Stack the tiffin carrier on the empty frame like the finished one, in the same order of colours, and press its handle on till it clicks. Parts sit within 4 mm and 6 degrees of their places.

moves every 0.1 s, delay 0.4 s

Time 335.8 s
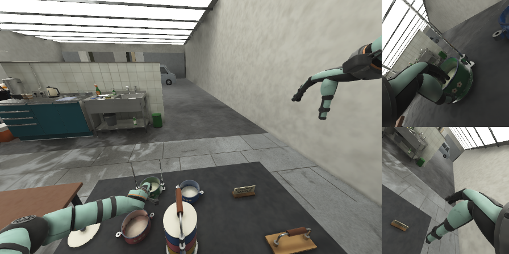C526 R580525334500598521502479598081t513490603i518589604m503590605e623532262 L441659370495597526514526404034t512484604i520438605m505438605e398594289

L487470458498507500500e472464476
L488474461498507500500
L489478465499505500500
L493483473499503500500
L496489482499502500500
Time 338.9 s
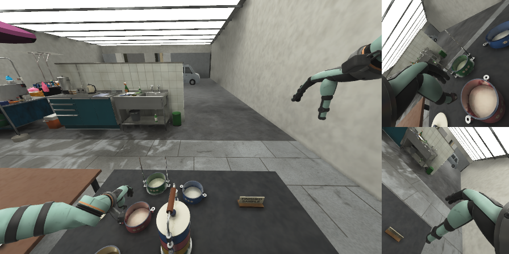C526 R580525334500598521502479598081t513490603i518589604m503590605e621533262 L431631340499597523496523403034t512484604i520438605m505438605e372565269

L456509507499506500500
L454517498499507500500
L457524486499507500500
L466526473499506500500
L476525462499506500500
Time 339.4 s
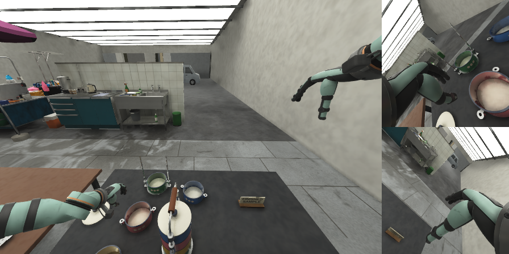C526 R580525334500598521502479598081t513490603i518589604m503590605e622533262 L419632344501598522490522403034t512484604i520438605m505438605e371560265

L487520454499506500500
L496515450499506500500
L503511448499506500500
L507507446499506500500e498491476
L511503447499506500500e500487482
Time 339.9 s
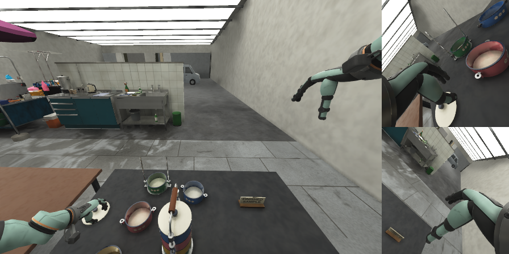C526 R580525334500598521502479598081t513490603i518589604m503590605e623533262 L401646331504598519478520405034t512484604i520438605m505438605e368558254

L515501448499505500500e501484488
L518498450499505500500e502483494
L520496454499505500500e503485500
L517496463499504500500e502489502
L514497473e501495501
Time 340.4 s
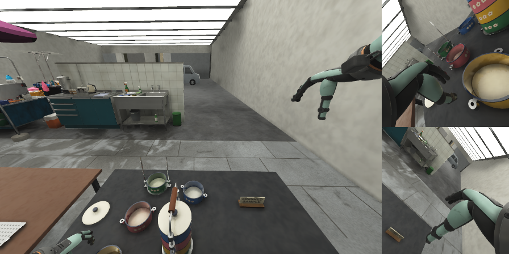C526 R580525334500598521502479598081t513490603i518589604m503590605e623533263 L404650303506598517467518407034t512484604i520438605m505438605e366554241

L508499484
L503501494500501500500
L501500498
hold
hold
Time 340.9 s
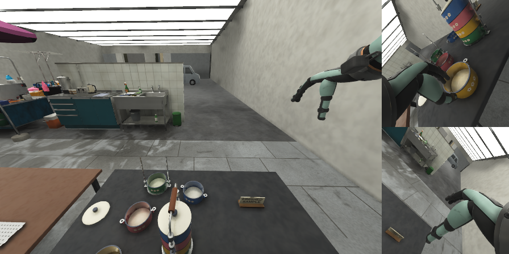C526 R580525334500598521502479598081t513490603i518589604m503590605e623533263 L413650283507598516462517409034t512484604i520438605m505438605e367547240

hold
L503506505
L506514510
L507519511
L506522509
L504523505
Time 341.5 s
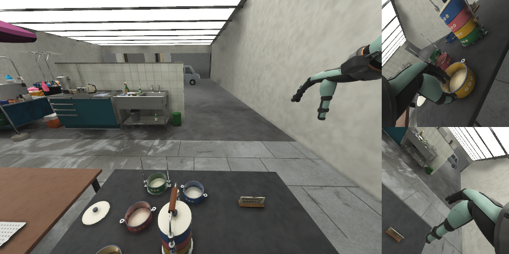C526 R580525334500598521502479598081t513490603i518589604m503590605e623533263 L414650283507598516461517410034t512484604i520438605m505438605e367548239

L502522501
L501519500
L501514499499500500500
L500507499
hold
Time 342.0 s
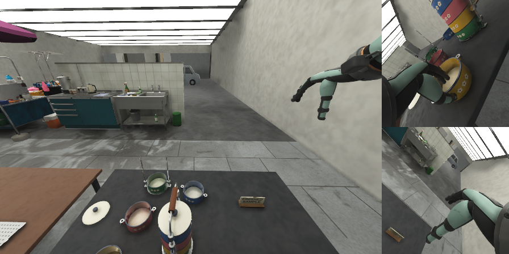C526 R580525334500598521502479598081t513490603i518589604m503590605e623533263 L417663288507598516461518410034t512484604i520438605m505438605e366566232

hold
Lt500497500i500502500m500502500
Lt500495500i500504500m500504500
Lt500495500m500504500
Lt500496500i500504500m500504500
Lt500496500i500504500m500504500
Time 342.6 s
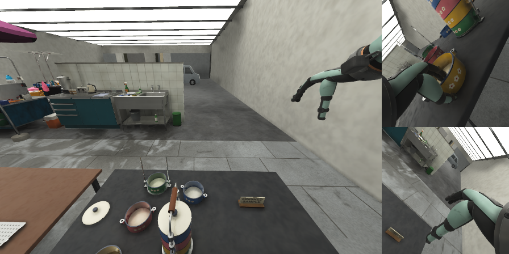C526 R580525334500598521502479598081t513490603i518589604m503590605e623533263 L417668288507599515461517410034t512484604i520438605m505438605e367574230

Li500504500m500504500
Lt500496500i500504500m500504500
Lt500501500i500504500m500504500
Lt500502500i500504500m500504500
Li500504500m500504500
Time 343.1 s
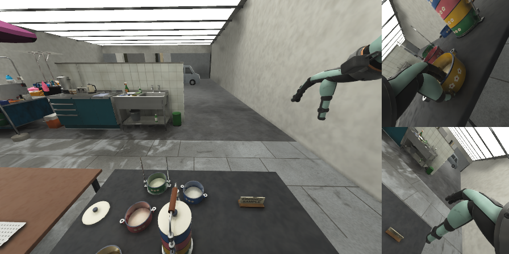C526 R580525334500598521502479598081t513490603i518589604m503590605e623533263 L417668288507599515461517410021t513478604i520444605m505444605e367574230

Li500504500m500504500
Li500504500m500505500
Li500504500m500505500
Li500504500m500505500
Li500505500m500505500
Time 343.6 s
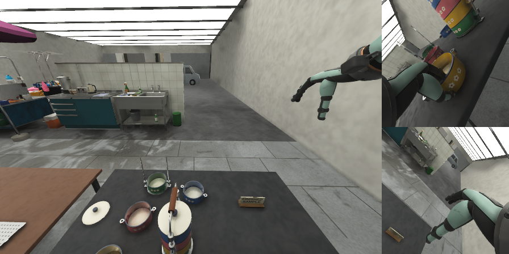C526 R580525334500598521502479598081t513490603i518589604m503590605e623533263 L417668288507599515461517410016t513478604i520450605m505450605e367574230

Lt500494499i500502499m500501499
Lt502480494i498508496m500507495
Lt500495500i500502500m500501500
Lt501495499i500501500m500502500
Lt502481492i498509495m498510494
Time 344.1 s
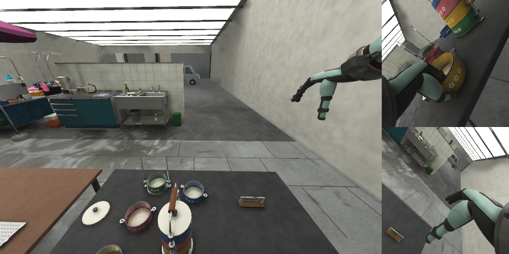C526 R580525334500598521502479598081t513490603i518589604m503590605e623533263 L417668288507599515461517410009t513478604i520456605m505457605e367574230

Lt505467481i495516490m498517488
Lt505466479i494516490m497517487
L501497499501500500500t505465478i493517491m497519487
L501495499503500499500t505466479i494518490
L500491498506500497500
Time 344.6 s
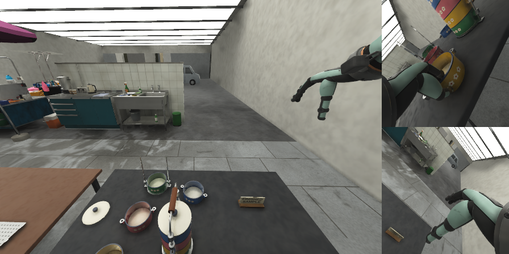C526 R580525334500598521502479598081t513490603i518589604m503590605e623533263 L417668288507599515461517410000t513470603i521460604m506459604e367574230

L499484498508500497500e501496481
L499478498507500497500
L500471499505500498500
L500467499
L501471499
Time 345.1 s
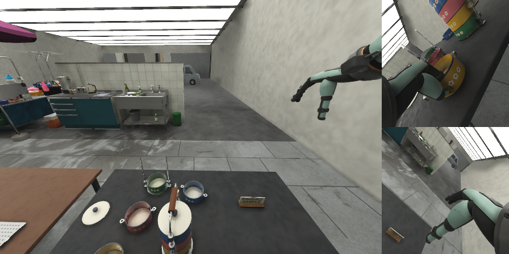C526 R580525334500598521502479598081t513490603i518589604m503590605e623533262 L417666288510597521461523411000t513468603i519460604m505460604e367574226

L502479500
L501487500
hold
L501497499
hold
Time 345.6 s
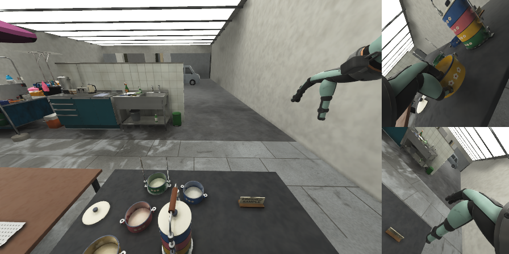C526 R580525334500598521502479598081t513490603i518589604m503590605e623533263 L417652288512596526462529412000t513468603i519460604m505460604e366562225

Lm498519485
hold
hold
hold
hold
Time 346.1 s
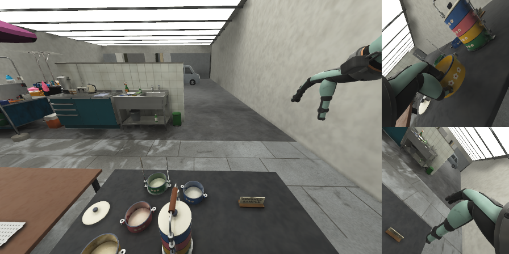C526 R580525334500598521502479598081t513490603i518589604m503590605e623533263 L417650288512596526462529412000t513468603i519460604m505460604e366558226

L501499499
hold
Lt505467479i494519488
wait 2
L504496509
L507494520
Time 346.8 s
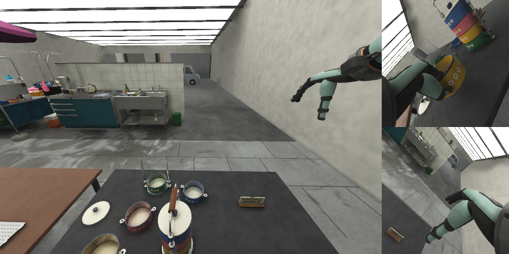C526 R580525334500598521502479598081t513490603i518589604m503590605e623533263 L417650288512596527462529412000t513468603i519460604m505460604e366559226

L511491531500501500500e500506526
L515489540e500508532
L517485545501501499500e500507533
L518480545501502499500
L518475543
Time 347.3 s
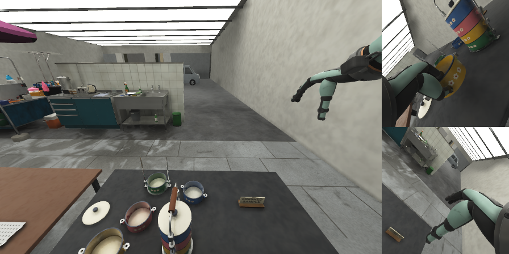C526 R580525334500598521502479598081t513490603i518589604m503590605e623533263 L419649294512596526462529412000t513468603i519461604m505460604e366560229

L518471541501501500500
L517467538501501499500
L516464537501502499500t505467480m497520484
L515462535501502499500
L513460534501502499500
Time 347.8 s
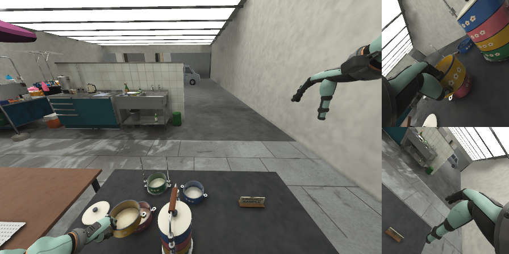C526 R580525334501598521502479598081t513490603i518589604m503590605e623533262 L428639318513596526460529413000t513468603i519461604m505460604e367562246

L511460535502502499500
L510461537502502499500
L508464539501502499500
L507468541501502499500
L505473544501502499500
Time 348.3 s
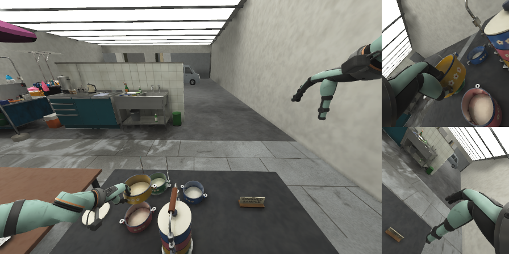C526 R580525334501598521502479598081t513490603i518589604m503590605e623533262 L435623336515595526457530415000t513468603i519461604m505460604e370556260

L502479546501502499500
L501487547502502499500
L500495545502502499500
L499503535501502499500
L498509524
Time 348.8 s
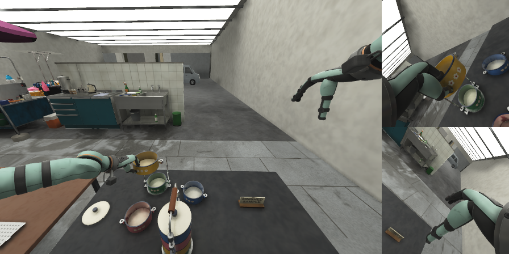C526 R580525334501598521502479598081t513490603i518589604m503590605e623533262 L439606359517595526454531417000t513468603i519461604m505460604e376552274

L498508512
L499505503501500500500
hold
L500500498
hold
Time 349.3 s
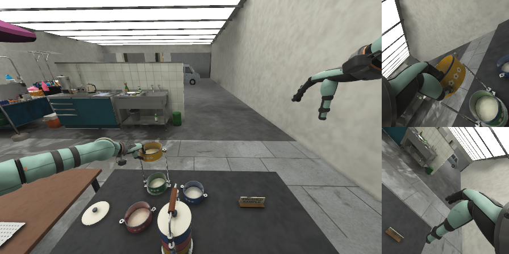C526 R580525334500598521502479598081t513490603i518589604m503590605e623533261 L439605380519595526451532419000t513468603i519461604m505460604e384557287

hold
L500498499
Lt505468481m497521483
L500499498501500499500
L502505497501499499500
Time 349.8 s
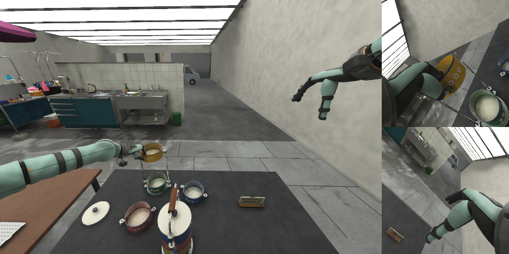C526 R580525334500598521502479598081t513490603i518589604m503590605e623533262 L439607382519594527451533419000t513468603i519461604m505460604e385558288

L503511497501498499500e503502504
L502513497
L501512498
L501511498
L501510498501500500500
